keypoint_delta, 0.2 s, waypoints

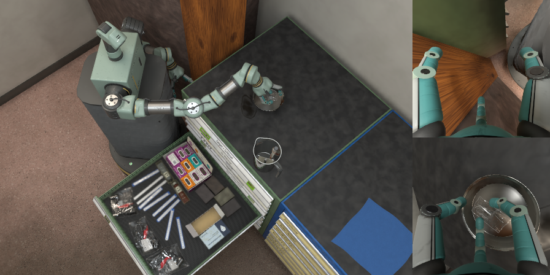R 246 1668 922, 53 85 -1, -85 53 1, 47, tips 0 -39 146, 25 11 149, -26 11 149. L -209 2018 1186, 41 82 -39, -77 8 -63, 142, tips 0 82 147, 71 -41 147, -71 -41 147. Camera 2710, -4 92 39, 100 4 0

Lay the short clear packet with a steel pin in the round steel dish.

R500512498488508501513492501t500500500i488498497m512498497 L500500500500500500500500500
